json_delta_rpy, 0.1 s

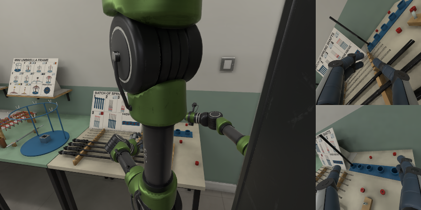R 693 206 908, 77 51 -39, 42 -86 -30, 126, tips 0 -75 146, 12 74 147, -12 74 147. L 525 435 820, 97 1 -24, -20 -54 -82, 20, tips 0 19 146, 12 -18 147, -12 -18 146. Base. Camera -180 155 1364, 89 21 -40, 22 -97 -2

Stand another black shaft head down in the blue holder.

{"left": {"position": {"x": -21.8, "y": 0.0, "z": -5.8}, "rotation": {"roll": 4.0, "pitch": 4.0, "yaw": -1.3}}}
